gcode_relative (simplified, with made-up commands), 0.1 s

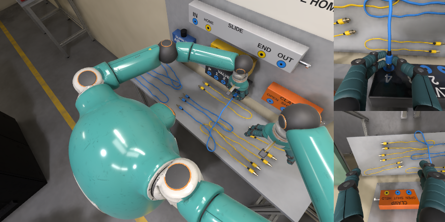R 335 -334 1060, 12 -1 -99, -1 100 -1, 126, tips 0 -75 146, 12 74 147, -12 74 147. L 533 -90 909, 14 0 -99, -1 100 0, 9, tips 0 13 144, 12 -13 146, -12 -14 146. Base. Camera 12 -297 1675, 25 44 -86, 73 -67 -13

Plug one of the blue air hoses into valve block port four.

T2 G91 G1 X3.2 Y1.0 Z0.8 A0.0 B0.0 C0.0 S0.0
